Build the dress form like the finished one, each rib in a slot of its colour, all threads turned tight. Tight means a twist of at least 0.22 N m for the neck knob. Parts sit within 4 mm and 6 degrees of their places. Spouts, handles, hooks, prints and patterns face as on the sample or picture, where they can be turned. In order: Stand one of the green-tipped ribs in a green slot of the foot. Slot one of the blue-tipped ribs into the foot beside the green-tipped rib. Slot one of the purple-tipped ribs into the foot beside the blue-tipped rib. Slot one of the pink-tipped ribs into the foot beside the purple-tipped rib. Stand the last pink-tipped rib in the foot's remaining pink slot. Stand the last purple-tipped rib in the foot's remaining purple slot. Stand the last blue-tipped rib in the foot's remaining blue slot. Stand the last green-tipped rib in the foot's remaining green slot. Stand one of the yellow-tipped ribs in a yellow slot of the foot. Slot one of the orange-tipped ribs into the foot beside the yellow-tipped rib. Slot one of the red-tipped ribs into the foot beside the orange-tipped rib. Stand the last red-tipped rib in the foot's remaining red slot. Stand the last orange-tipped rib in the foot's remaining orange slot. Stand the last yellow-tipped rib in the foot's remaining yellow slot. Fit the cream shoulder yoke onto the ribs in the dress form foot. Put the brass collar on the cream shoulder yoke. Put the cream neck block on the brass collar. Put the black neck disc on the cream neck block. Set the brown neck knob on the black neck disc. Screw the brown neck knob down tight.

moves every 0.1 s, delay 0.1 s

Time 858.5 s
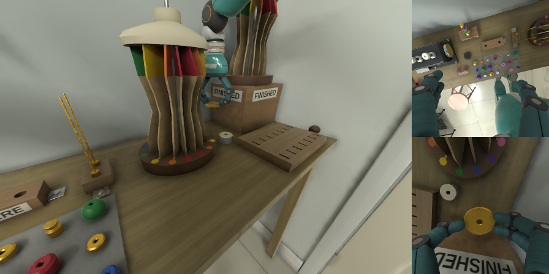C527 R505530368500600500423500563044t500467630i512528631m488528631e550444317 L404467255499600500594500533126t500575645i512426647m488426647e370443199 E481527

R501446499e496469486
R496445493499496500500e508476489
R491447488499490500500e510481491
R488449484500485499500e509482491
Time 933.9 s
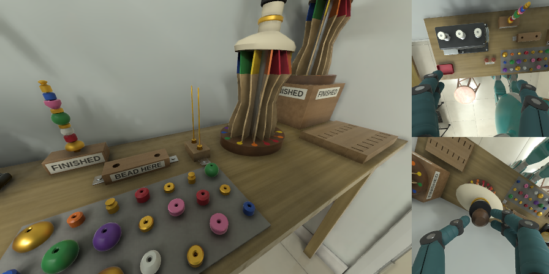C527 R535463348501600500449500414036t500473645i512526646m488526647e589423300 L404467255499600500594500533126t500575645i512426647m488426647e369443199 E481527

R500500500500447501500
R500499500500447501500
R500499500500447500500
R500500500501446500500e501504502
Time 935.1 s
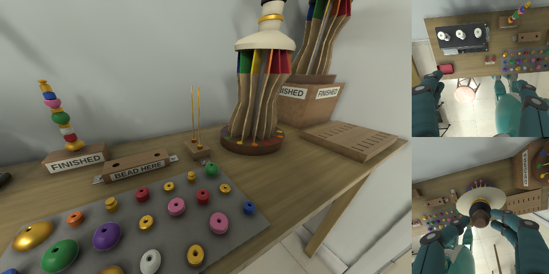C527 R535463348499600500593500537036t500473645i512526646m488526647e590430303 L404467255499600500594500533126t500575645i512426647m488426647e369443199 E481527

R500500500500446501500
R500500500500447501500e501503501
R500500500500447500500
R500500500501446500500
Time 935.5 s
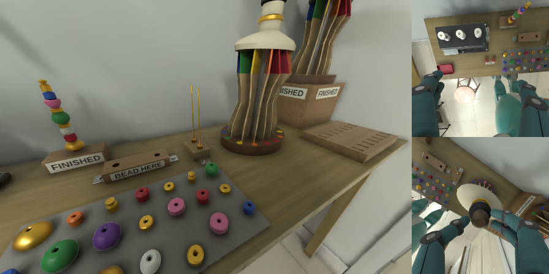C527 R535463348499600500539501592036t500473645i512526646m488526647e590431304 L404467255499600500594500533126t500575645i512426647m488426647e369443199 E481527

R500501500500446501500
R500500500500447501500e500502501
R500500500500447500500
R500499500500450500500
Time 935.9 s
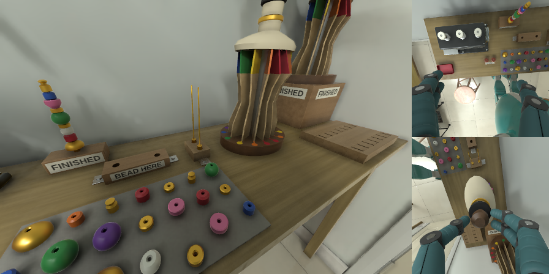C527 R535463348499600499470500595036t500473645i512526646m488526647e590433305 L404467255499600500594500533126t500575645i512426647m488426647e369443199 E481527

R500500500500469500500
R500500500500489500500
R500500500500498500500
hold
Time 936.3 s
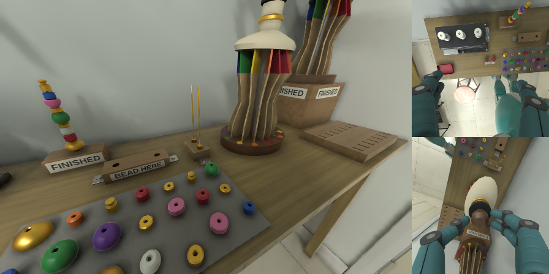C527 R535463348500600500423500564036t500473645i512526646m488526647e590434306 L404467255499600500594500533126t500575645i512426647m488426647e369443199 E481527

Rt500504500i500497500m500496500
R500500500500501500500t500505500i500496500m500495500
R500500500500502500500t500505500m500495500
R500500500500503500500t500499500i500496500m500495500
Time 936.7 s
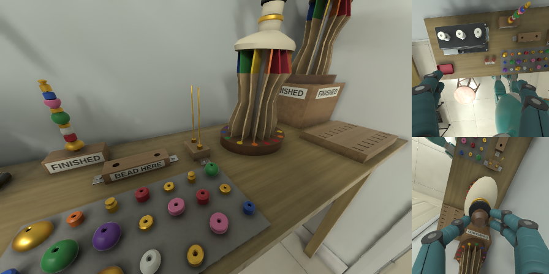C527 R535463348500600500423500564031t500475645i512524646m488523647e590434306 L404467255499600500594500533126t500575645i512426647m488426647e369443199 E481527

R500500500500503500500t500499500i500496500m500495500
R499500500500503500500i500496500m500495500
R500500500500505500500i500496500m500495500
R500500500500509500500i500496501m500500499
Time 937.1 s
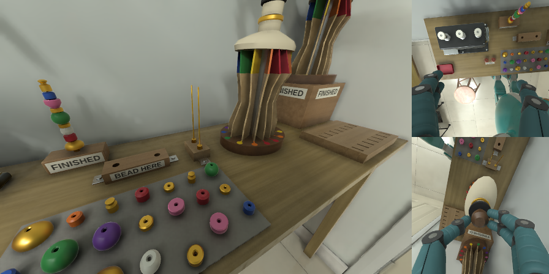C527 R535463348500600500426500567027t500475646i512519646m488519647e590434306 L404467255499600500594500533126t500575645i512426647m488426647e369443199 E481527

R500500500500516500500i500496501m500501500
R500500500500531500500t500513496i500492497m500490496
R501500500500546500500t500523491i500485493m500481493
R501501500500552499500
